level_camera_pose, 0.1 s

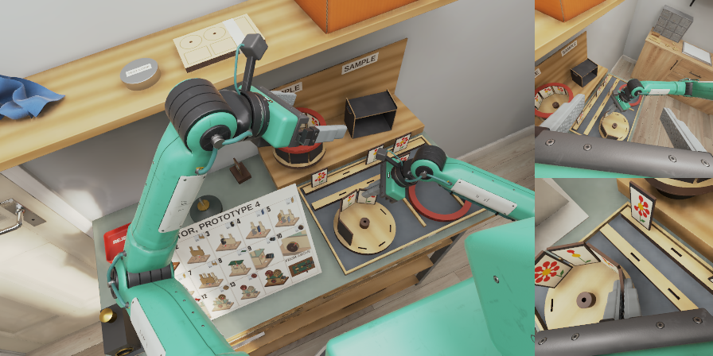R 185 873 511, -59 80 12, 20 0 98, 3. L 22 404 392, 68 56 47, 62 -9 -78, 110. Base. Camera 958, -11 82 56, 99 13 0
R546718378441580512520500598003 L506601348568556547562491422110 B500500500

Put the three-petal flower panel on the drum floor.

R543718378439579502503500600000 L505601348
